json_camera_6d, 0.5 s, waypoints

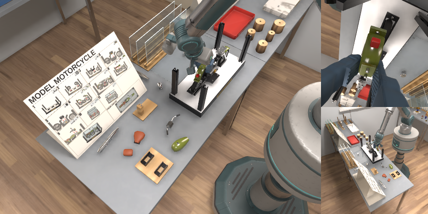R 160 -163 1020, 31 22 92, -83 -41 38, 25. Base. Camera 1706, -2 -55 -83
{"arm": {"position": [0.160, -0.163, 1.020], "rotation": [-0.466, 0.883, -0.054, -0.828, -0.413, 0.380], "gripper": 0.025}, "base": [0.000, 0.000, 0.000]}

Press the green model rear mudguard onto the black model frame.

{"arm": {"position": [0.146, -0.146, 1.035], "rotation": [-0.526, 0.847, 0.075, -0.781, -0.516, 0.352], "gripper": 0.013}, "base": [0.000, 0.000, 0.000]}
